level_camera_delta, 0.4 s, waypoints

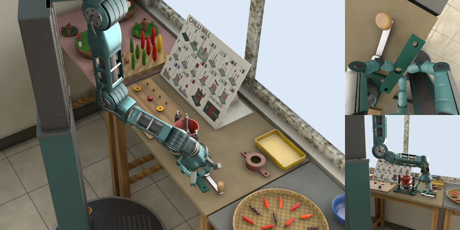R 77 1543 1328, 0 100 0, -90 0 -43, 28, tips 0 -28 136, 17 10 136, -17 10 135. Base. Camera 1590, 0 68 73, 100 0 0

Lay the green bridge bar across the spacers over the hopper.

R526349540497489499486t500510495i497493496m503492496
